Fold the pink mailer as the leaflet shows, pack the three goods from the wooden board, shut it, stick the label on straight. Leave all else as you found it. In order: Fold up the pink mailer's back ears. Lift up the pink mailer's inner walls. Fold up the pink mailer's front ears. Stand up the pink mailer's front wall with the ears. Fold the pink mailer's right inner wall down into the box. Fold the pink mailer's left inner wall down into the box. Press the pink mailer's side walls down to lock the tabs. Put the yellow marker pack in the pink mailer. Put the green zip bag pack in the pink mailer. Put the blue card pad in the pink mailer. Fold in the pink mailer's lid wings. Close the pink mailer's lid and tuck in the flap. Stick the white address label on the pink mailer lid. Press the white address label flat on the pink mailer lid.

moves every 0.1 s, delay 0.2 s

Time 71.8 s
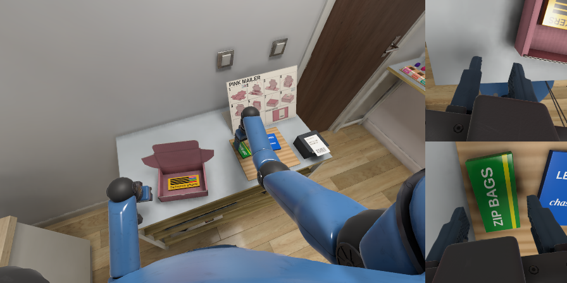C556 R539706385500600500590500544071e546630307 L431690310497598521599500514035e447649221 E492556

R500503500500500500497
R500506500
R501510499499501500500
R501514500
R500515500
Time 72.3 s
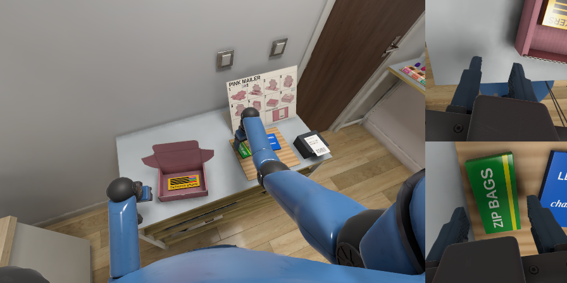C556 R539707385500600500590500544068e546630307 L430690310497598521599500514035e447649221 E492556

R500514500
R500511500
R500507499
R500503499
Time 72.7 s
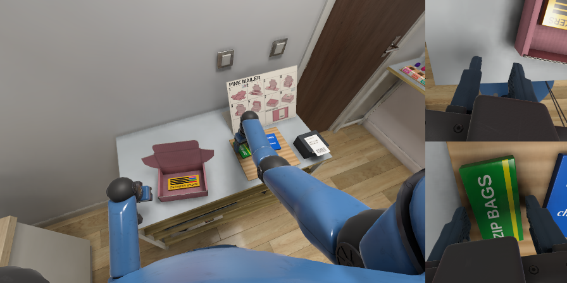C556 R539714385500600499590500543068e545626311 L430690310497598521599500514035e447649220 E492556

hold
hold
R500500500500500500497
hold
hold
